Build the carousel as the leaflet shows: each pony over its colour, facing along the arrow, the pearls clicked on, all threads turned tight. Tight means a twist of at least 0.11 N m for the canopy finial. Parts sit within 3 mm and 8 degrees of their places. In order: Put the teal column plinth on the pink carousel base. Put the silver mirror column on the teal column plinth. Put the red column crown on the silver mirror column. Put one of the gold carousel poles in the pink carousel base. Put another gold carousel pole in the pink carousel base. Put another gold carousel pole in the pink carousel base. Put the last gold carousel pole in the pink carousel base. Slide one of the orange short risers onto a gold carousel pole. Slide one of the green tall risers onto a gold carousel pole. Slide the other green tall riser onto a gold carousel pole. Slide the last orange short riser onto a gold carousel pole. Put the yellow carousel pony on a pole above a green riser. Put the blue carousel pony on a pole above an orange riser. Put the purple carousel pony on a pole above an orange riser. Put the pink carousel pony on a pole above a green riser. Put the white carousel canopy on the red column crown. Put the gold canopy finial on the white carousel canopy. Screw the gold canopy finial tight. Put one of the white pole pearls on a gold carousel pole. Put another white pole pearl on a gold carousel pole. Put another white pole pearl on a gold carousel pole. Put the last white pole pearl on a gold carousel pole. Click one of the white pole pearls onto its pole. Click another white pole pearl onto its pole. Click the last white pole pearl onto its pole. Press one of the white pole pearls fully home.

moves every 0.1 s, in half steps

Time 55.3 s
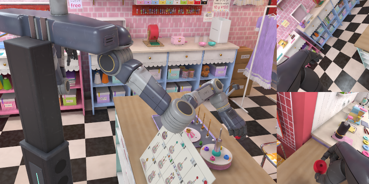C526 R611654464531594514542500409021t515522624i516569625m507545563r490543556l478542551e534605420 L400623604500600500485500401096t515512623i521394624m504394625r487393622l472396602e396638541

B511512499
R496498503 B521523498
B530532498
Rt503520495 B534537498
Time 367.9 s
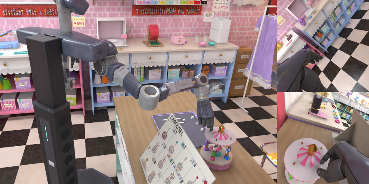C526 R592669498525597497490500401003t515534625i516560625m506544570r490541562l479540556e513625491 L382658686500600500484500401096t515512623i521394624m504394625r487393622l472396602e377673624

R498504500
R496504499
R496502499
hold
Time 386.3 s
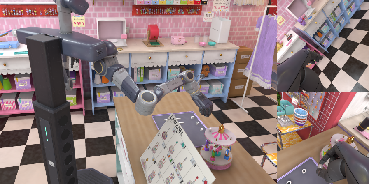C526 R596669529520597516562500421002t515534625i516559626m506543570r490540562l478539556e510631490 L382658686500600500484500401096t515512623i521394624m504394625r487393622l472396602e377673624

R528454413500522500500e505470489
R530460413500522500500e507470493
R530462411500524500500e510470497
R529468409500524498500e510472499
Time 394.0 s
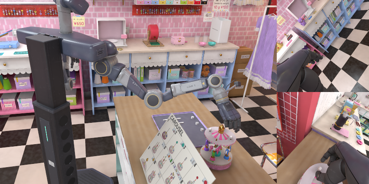C526 R615659487524597507528500404013t515527624i516566625m506543574r490540566l479539559e522639515 L382658686500600500484500401096t515512623i521394624m504394625r487393622l472396602e377673624

R498486559499468504500t501507498i501493498m500500499r500500499l500500499
R488496554497464507500t499498501i499503501m500500501r500500501l500500501
R482502547497462507500
R478506542497462507500i499504501
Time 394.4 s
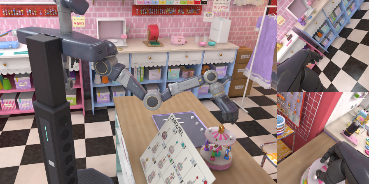C526 R613658499517598510552500415012t515528624i515566626m506543574r490540566l479539560e520643517 L382658686500600500484500401096t515512623i521394624m504394625r487393622l472396602e377673624

R473510538497464505500t500499500
R471512536497464505500
R468514533497462505500
R466516531495462505500
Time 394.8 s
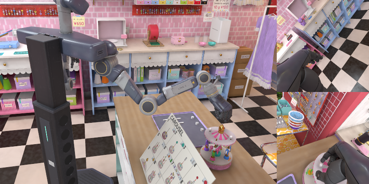C526 R607661507510599511574500433013t515527624i515567625m506543575r490540566l479539560e514650516 L382658686500600500484500401096t515512623i521394624m504394625r487393622l472396602e377673624

R466518529495462505500
R464522527495464505500
R461524526494464503500
R459526524494462503500
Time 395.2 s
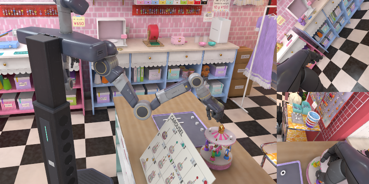C526 R599666514504600508590500457013t515527624i515567625m506543575r490540566l479539560e507657516 L382658686500600500484500401096t515512623i521394624m504394625r487393622l472396602e377673624

R456528520494462503500
R454534519494464503500
R449540513494464503500e453532495
R444550506494464501500e441534496
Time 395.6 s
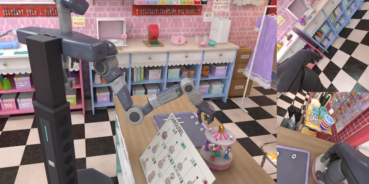C526 R589674518500600504599500484013t515527624i515567625m506543575r490540566l479539560e498664516 L382658686500600500484500401096t515512623i521394624m504394625r487393622l472396602e377673624

R441558496494466501500
R445566486496476501500e439538523
R454570478498486500500e446534534
R473572484498494500500
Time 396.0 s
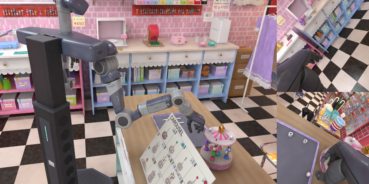C526 R578689515500600501600500503013t515527624i515567625m506543575r490540566l479539560e484673520 L381658686500600500484500401096t515512623i521394624m504394625r487393622l472396602e377673624

R491570493
R497560496500500500500
R498544498e491508520
R498524498e496504517
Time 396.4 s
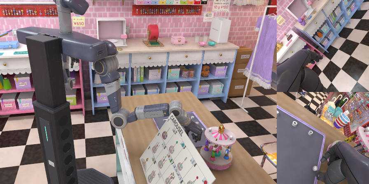C526 R577702514500600500600500504013t515527624i515567625m506543575r490540566l479539560e479675524 L382658686500600500484500401096t515512623i521394624m504394625r487393622l472396602e377673624

hold
hold
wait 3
R500498500
hold
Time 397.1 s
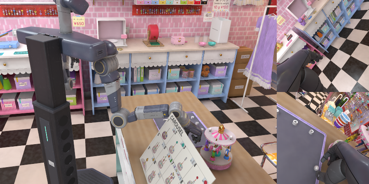C526 R577703514500600500600500504013t515527624i515567625m506543575r490540566l479539560e479675525 L381658686500600500484500401096t515512623i521394624m504394625r487393622l472396602e377673624

hold
hold
R498508498
R498518500
R498520500
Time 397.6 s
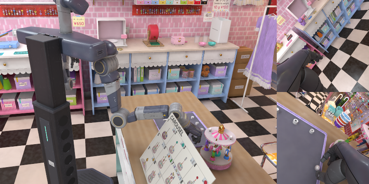C526 R577705514500600500600500504013t515527624i515567625m506543575r490540566l479539560e479675525 L381658686500600500484500401096t515512623i521394624m504394625r487393622l472396602e377673624

R498518500
R498512500
R498508500
hold
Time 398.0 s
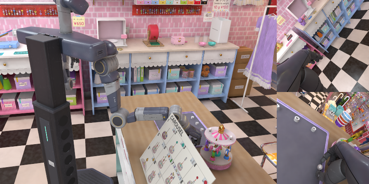C526 R577708514500600500600500504013t515527624i515567625m506543575r490540566l479539560e478676526 L381658686500600500484500401096t515512623i521394624m504394625r487393622l472396602e377673624

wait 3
R498502498
hold
hold
Rt500505500i500495500
hold
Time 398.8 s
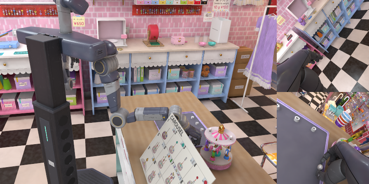C526 R577708514500600500600500504010t515529624i515565626m506543575r490540566l479539560e478676526 L381658686500600500484500401096t515512623i521394624m504394625r487393622l472396602e377673624

Ri500495500
Rt500504500i501494500
Ri501494500
Rt500504500i501493499
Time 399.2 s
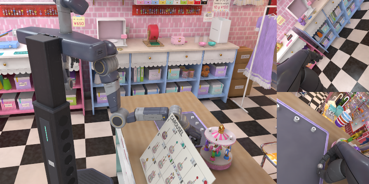C526 R577708514501600500600499504004t515533624i516561626m506543575r490540566l479539560e478676526 L381658686500600500484500401096t515512623i521394624m504394625r487393622l472396602e377673623

Rt500500499i500497499
Rt500503499i500495498m500500498r500500498l500500498
Rm500500497r500500497
Rt501504499m500500497r500500497l500500497
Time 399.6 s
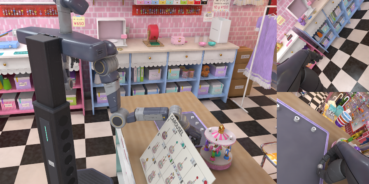C526 R577708514500600500600500504004t515533624i516559625m506544572r490540564l479539558e478676526 L381658686500600500484500401096t515512623i521394624m504394625r487393622l472396602e377673624

Rm500500497r500500497
hold
hold
R498484500
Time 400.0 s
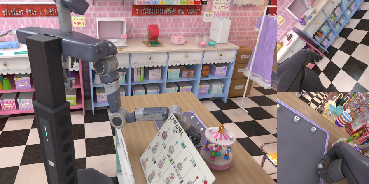C526 R577708514500600500600500504003t516533624i516559625m506544570r490540562l478539557e478676526 L381658686500600500484500401096t515512623i521394624m504394625r487393622l472396602e377673624

R498462500
R500440498
R498428498
R498414498
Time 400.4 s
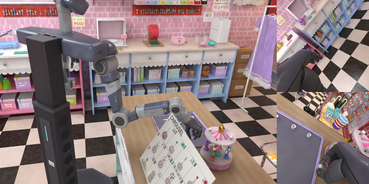C526 R577695514500600500600500504003t516533624i516559625m506544570r490540562l478539557e481674524 L381658686500600500484500401096t515512623i521394624m504394625r487393622l472396602e377673624

R500404498t499504499m500500499r500501499l501501499
R505398489500508500500
R507402479500518500500e550470471
R512418472500528500500
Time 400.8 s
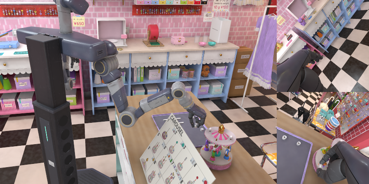C526 R579673511500600500600500495003t515533624i516559625m506544570r490541561l479540556e490670519 L382658686500600500484500401096t515512623i521394624m504394625r487393622l472396602e377673624

R517438465500534500500
R519456463502536500500
R517468461500536500500
R517478461500538500500
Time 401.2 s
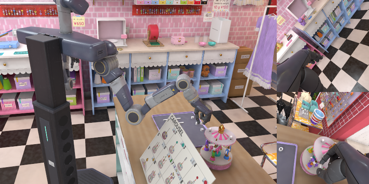C526 R583664503500600500594500467003t515533624i516559625m506544570r490541561l479540556e499664516 L382658686500600500484500401096t515512623i521394624m504394625r487393622l472396602e377673624

R517482461500538500500
R517486461500536500500
R517490461498536500500
R517494463498536500500
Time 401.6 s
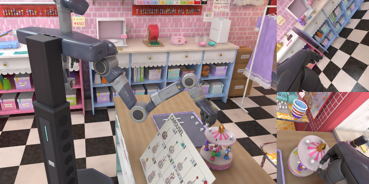C526 R587662495500600500581500442003t515533624i516559625m506544570r490541561l479540556e505659516 L382658686500600500484500401096t515512623i521394624m504394625r487393622l472396602e377673624

R517498463500536500500
R517500461500536498500
R517502461498536498500e519478493
R517504463498538500500e521476493
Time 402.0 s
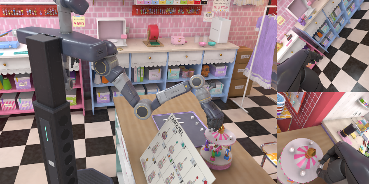C526 R592663486500600500562500421003t515533624i516559625m506544570r490541561l479540556e509655515 L382658686500600500484500401096t515512623i521394624m504394625r487393622l472396602e377673623

R515508464500536500500
R514514468500532500500
R512516470500528498500
R505510481500518498500
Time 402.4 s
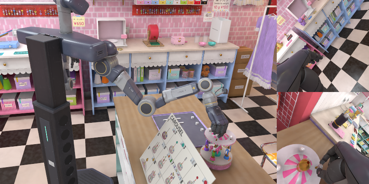C526 R595666479500600500542500409003t515533624i516559625m506544570r490541561l479540556e514650515 L382658686500600500484500401096t515512623i521394624m504394625r487393622l472396602e377673624

R499502494
hold
hold
hold
R498502500
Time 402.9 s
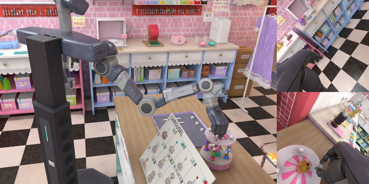C526 R595666479500600500541500409003t515533624i516559625m506544570r490541561l479540556e514649515 L382658686500600500484500401096t515512623i521394624m504394625r487393622l472396602e377673624

R498506500
R498506500
R496504501
R496504501
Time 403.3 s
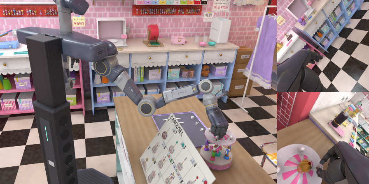C526 R595668480500600500541500409003t515533624i516559625m506544570r490541561l479540556e514650515 L382658686500600500484500401096t515512623i521394624m504394625r487393622l472396602e377673624

R498504500
R498506498
R496506499
R496504499
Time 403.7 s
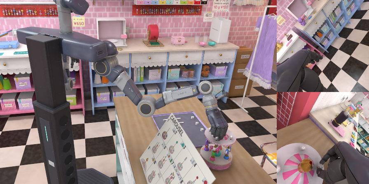C526 R595669479500600500541500409003t515533624i516559625m506544570r490541561l479540556e514651515 L382658686500600500484500401096t515512623i521394624m504394625r487393622l472396602e377673624

R498502500
hold
hold
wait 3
R496496499
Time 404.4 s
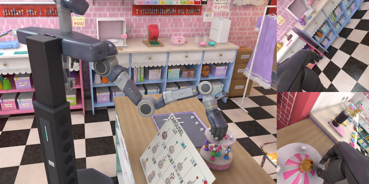C526 R596670480500600500541500409003t515533624i516559625m506544570r490541561l479540556e513651516 L382658686500600500484500401096t515512623i521394624m504394625r487393622l472396602e377673624

hold
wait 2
Rt500502500i500498500
Rt499500500i500499500
Rt500498500i500501500
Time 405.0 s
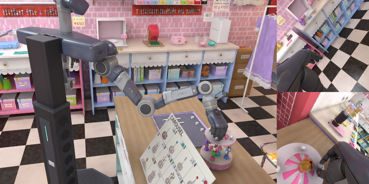C526 R595670479500600500541500409004t515533624i516559626m506544569r490541561l479540556e513651515 L382658686500600500484500401096t515512623i521394624m504394625r487393622l472396602e377673624

Rt500497500i500503500
Rt500496500i499504500
Rt500495500i499507500m500500501r500500501l500500501
Rm500500502r500500502l500500502
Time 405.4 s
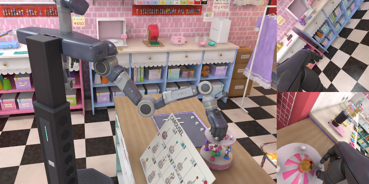C526 R595670480500600500541500409010t515528624i515563626m506544570r490541561l479540556e513651515 L382658686500600500484500401096t515512623i521394624m504394625r487393622l472396602e377673624

Rm500499503r500499503l500499503
Rm500500503r500499503
hold
R498494500m500500502r500500502l500500501
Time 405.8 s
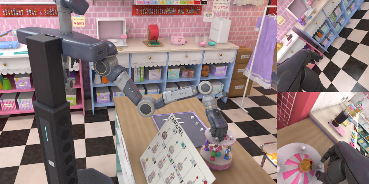C526 R595670479500600500541500409014t515526624i515567626m507544573r490540565l479539559e513651515 L382658686500600500484500401096t515512623i521394624m504394625r487393622l472396602e377673624

R498490500
R496486499
R496484499
R498488498
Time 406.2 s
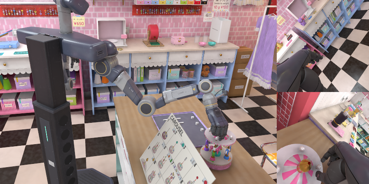C526 R595667479500600500541500409014t515526624i515567626m507543574r490540566l479539559e514650515 L382658686500600500484500401096t515512623i521394624m504394625r487393622l472396602e377673624

R498494500
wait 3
Rt500499500i500502500
Rt500491502i500512502m499501512
Rt500477502i504525501m498512532
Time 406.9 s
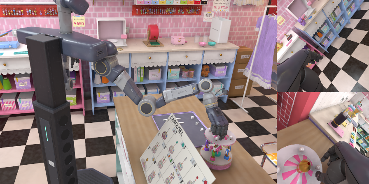C526 R595667480500600500541500409018t515524625i515571626m506543577r490540566l479539559e514650515 L382658686500600500484500401096t515512623i521394624m504394625r487393622l472396602e377673624

Rt500468499i504529499m498539546
Rt501471497i507525497m498558536
Ri506515498m502546517
Rm502527502
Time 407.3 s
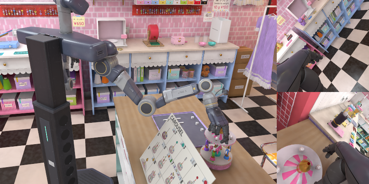C526 R595667480500600500541500409096t515490624i522604625m504596626r490540566l479539559e514650515 L382658686500600500484500401096t515512623i521394624m504394625r487393622l472396602e377673624

Rm502510500
hold
R498488498500504500500t500508501i500491501m500489500
R498470500500508500500t500511502i500488501m500488500
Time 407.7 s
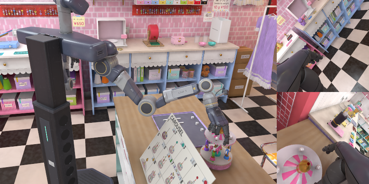C526 R595666479500600500540500408096t516490624i524602625m506603626r490540566l479539559e515649515 L382658686500600500484500401096t515512623i521394624m504394625r487393622l472396602e377673624

R498460502500512500500t499515501i500488500m500489500
R498462500500514500500t499512500i500491499m500488500
R496472501500512500500t500510500i500490500m500488500
R496486501t500511500i500488500m500488500
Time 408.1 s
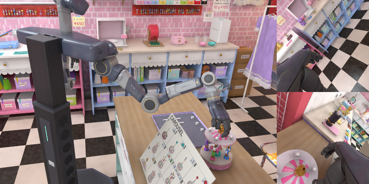C526 R595659480500600500531500405065t515506625i523587625m506586626r490540566l479539559e518644516 L382658686500600500484500401096t515512623i521394624m504394625r487393622l472396602e377673624

Rt500511500i500488500m500488500
R498498498t500509500i500488500m500488500
Rt500509500i500488500m500487500
Rt500510500i500488500m500487500
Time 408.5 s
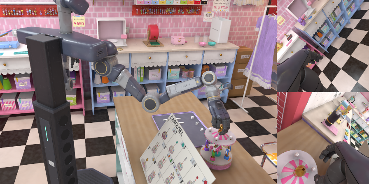C526 R596658480500600500530500405038t515518625i523571626m506571626r490540566l479539559e519644516 L382658686500600500484500401096t515512623i521394624m504394625r487393622l472396602e377673624

Rt500510500i500488500m500489500
R498500500t500504500i500494500m500494500
R498506500t500505500i500494500m500494500
R498514500t500506500i500494500m500494500
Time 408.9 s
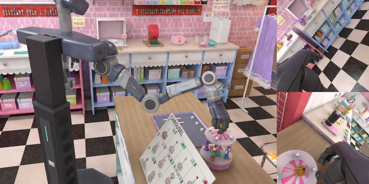C526 R596659480500600500531500405019t515526625i524560626m506560626r490540566l479539559e518644516 L382658686500600500484500401096t515512623i521394624m504394625r487393622l472396602e377673624

R498516498i500494500m500494500
R496516499t500507499i500494499m500494499
R496516499t500507499i500494499m500495499
R498516500t500506500i500496500
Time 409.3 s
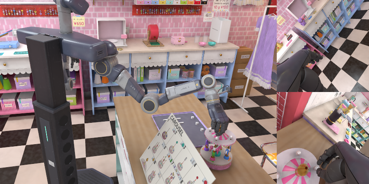C526 R596663480500600500530500405003t515535624i524553625m506552625r490540566l479539559e517646516 L382658686500600500484500401096t515512623i521394624m504394625r487393622l472396602e377673624

R498512500t500504500
R496508501t500504500
Rt500505500
Rt500502499i500498499
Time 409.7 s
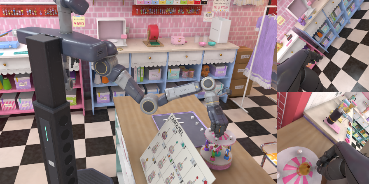C526 R596665480500600500531500405000t515540625i524551626m506551625r490540566l479539559e517647516 L382658686500600500484500401096t515512623i521394624m504394625r487393622l472396602e377673624

Rt501507498i499496499m500497499r500500498l500500499
Rt501512495i498494497m500494497r500500497l500500497
R498498498t501511497i498495498l501500497
Rt500503499i500499499m500499499r500500497
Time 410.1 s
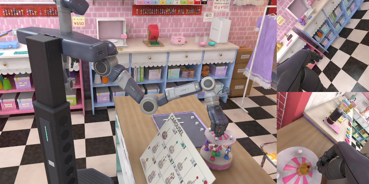C526 R596665480500600500531500405000t515542624i523550625m507549625r491540564l479539557e517647516 L382658686500600500484500401096t515512623i521394624m504394625r487393622l472396602e377673624

Rr500500497l501501498
Rm499499500l500500498
Rr499501498l500501498
Rl500500499
hold
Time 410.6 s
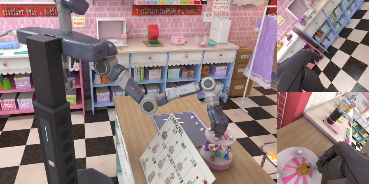C526 R596665480500600500531500405000t515541624i524550625m506550625r490541560l478540555e517647516 L382658686500600500484500401096t515512623i521394624m504394625r487393622l472396602e377673624

hold
hold
Rl500500501
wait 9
R498504500
R498510500
R496510501
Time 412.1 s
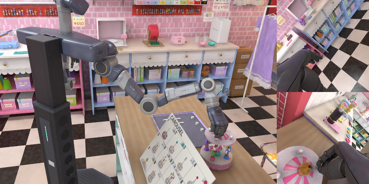C526 R596667480500600500531500405000t515541624i524550625m506549625r490541560l478540555e516648517 L382658686500600500484500401096t515512623i521394624m504394625r487393622l472396602e377673624

R496508499
R498512498
R498514498t501508497i498495499m500497499
R498516500i498494498l501500499
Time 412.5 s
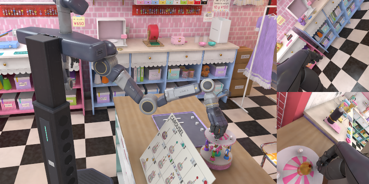C526 R596668480501600499531499405000t515542624i524550626m506548624r490541560l478540555e516648517 L381658686500600500484500401096t515512623i521394624m504394625r487393622l472396602e377673624

R498520500
R498524500r500501499
R498526500t501509497i498493498m500497499
R498526500t501510497r500501499l500501499
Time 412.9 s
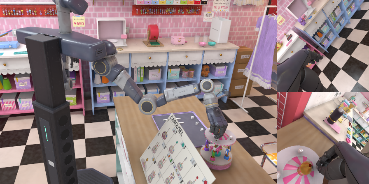C526 R596668480502600499531499405000t515542624i524550625m506547624r490542559l479540554e516649517 L381659686501600499484500401096t515512623i521394624m504394625r487393622l472396602e377673624

Rt501511496i498492497m500496498r500501498
R498518498t501513496l500501498
R498510498t501514495i497492497m500495498r500501498
R500502498
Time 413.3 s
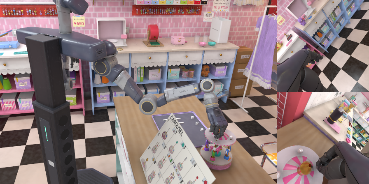C526 R595667480501600499531499405000t516542624i524550626m507547624r490543557l478542552e516649517 L381659686500600499484500401096t515512623i521394624m504394625r487393622l472396602e377673624

R498496498m499495497r500500498l500500499
R498496500t501511496i498495498m499497498r500500499
hold
Rt501509497i499496498m500498498
Rt500505498i500498499m500499499
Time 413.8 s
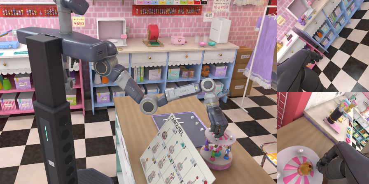C526 R596667480500600500531500405000t515542624i523549625m506548624r490543556l478541551e516648517 L382658686500600500484500401096t515512623i521394624m504394625r487393622l472396602e377673624

Ri500499499m500500499r500500501l500500501
Rt500501499i500503500m500503500r500499502l501499502
R498500498t500494500i502511502m500511501r500499503l501498503
Rt500488501i501515501m501515502r500498507l500499504
R496502501i501515500m500514501r500499504l500499503
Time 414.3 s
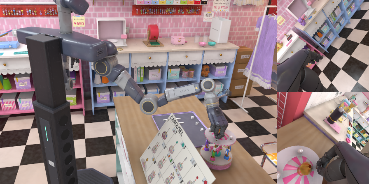C526 R596667480500600500531500405005t515536624i524555627m507557625r490541560l478540555e516648517 L382658686500600500484500401096t515512623i521394624m504394625r487393622l472396602e377673624

Ri500512498
R498502500i500505499r500500502l500500502
R498504498l501500502
R496506501m500499500r500500502
